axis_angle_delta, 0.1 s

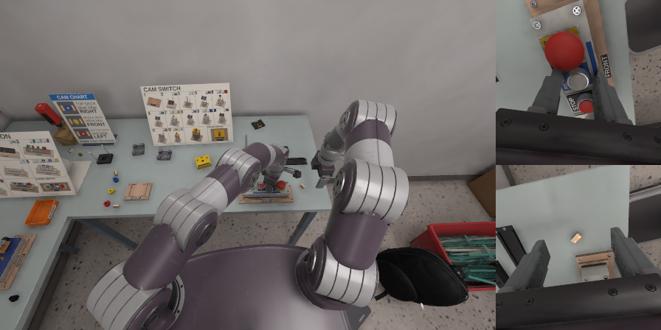R 449 -359 116, 1 0 -100, -100 10 -1, 80. L 452 -167 73, 0 0 -100, -83 55 0, 41. Base. Camera 15 -12 891, 56 -7 -82, -12 -99 0

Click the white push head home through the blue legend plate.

right position: 0.0 0.0 0.0
left position: 0.0 0.0 1.0
base: 0.0 0.0 0.0
